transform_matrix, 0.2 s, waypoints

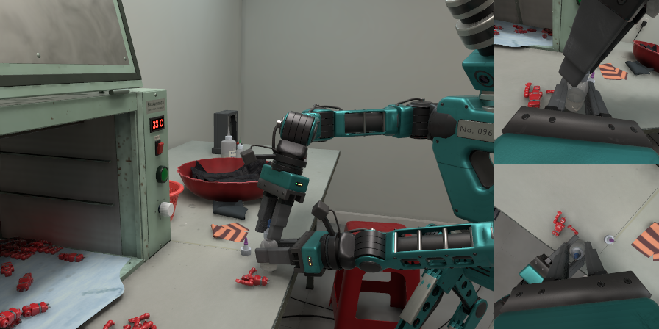R 614 -104 834, 30 1 -95, 5 -100 0, 32. L 615 -109 787, 57 -80 -21, -81 -58 0, 34. Camera 1035 559 1150, -47 -85 -23, -88 48 1
right matrix: 0.952 0.048 0.302 0.614 0.046 -0.999 0.011 -0.104 0.302 0.004 -0.953 0.834; gripper: 0.032
left matrix: 0.123 -0.813 0.569 0.615 -0.167 -0.582 -0.796 -0.109 0.978 0.003 -0.208 0.787; gripper: 0.034

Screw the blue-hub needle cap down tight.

right matrix: 0.982 0.098 0.161 0.613 0.098 -0.995 0.010 -0.104 0.161 0.006 -0.987 0.832
left matrix: 0.122 -0.814 0.568 0.615 -0.164 -0.581 -0.797 -0.110 0.979 0.004 -0.204 0.787; gripper: 0.028
